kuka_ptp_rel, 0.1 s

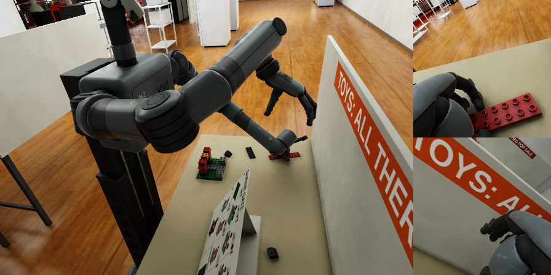R joints 94 42 -63 95 -114 91 -109, 536 50 1238, 0 0 -100, 100 0 0, 96, tips 17 -13 122, 29 106 123, 6 107 125, -18 107 121. L joints 21 38 -42 62 21 -87 155, 503 471 758, 19 9 -98, 58 -81 4, 14, tips 17 -25 107, 26 -67 108, 6 -44 70, -13 -40 62. Torso joints 766. Base. Camera 590 -631 1606, -36 76 -55, 92 37 -9

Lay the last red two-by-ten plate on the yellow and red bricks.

L: GRIP(0.0)
